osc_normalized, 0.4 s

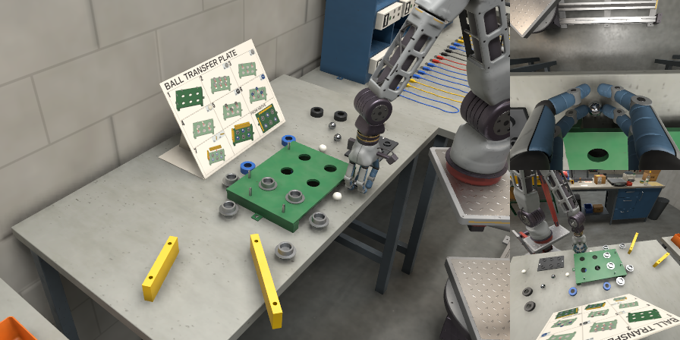R 656 114 22, -1 0 -100, 59 81 -1, 9, tips 19 -14 145, 18 11 144, -18 18 146, -18 -18 146. Base. Camera 925 1269 892, 2 -81 -58, -100 -3 1

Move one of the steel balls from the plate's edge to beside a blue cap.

[0.000, 0.000, 0.000, 0.000, 0.000, 0.000, 0.87, 0.000, -0.035, 0.016, 0.000, 0.051, 0.022, 0.000, 0.051, 0.018, 0.000, -0.049, 0.018, 0.000, 0.000, 0.000]
